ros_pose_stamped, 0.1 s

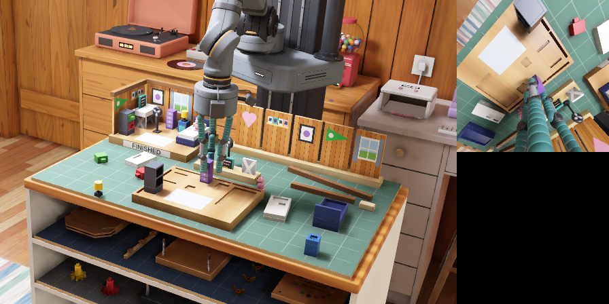R 485 301 77, 0 -1 -100, 41 -91 1, 26. Base. Camera 1374 1336 681, -62 -68 -38, -76 65 7
pose: {position: {x: 0.4846, y: 0.3014, z: 0.0771}, orientation: {x: 0.977, y: 0.211, z: -0.002, w: 0.003}}
gripper: {position: 0.0261}
base: {forward: 0.0000, left: 0.0000, turn_left: 0.000}

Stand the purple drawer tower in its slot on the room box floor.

pose: {position: {x: 0.4847, y: 0.3012, z: 0.0762}, orientation: {x: 0.977, y: 0.211, z: -0.002, w: 0.003}}
gripper: {position: 0.0416}
base: {forward: 0.0000, left: 0.0001, turn_left: 0.000}
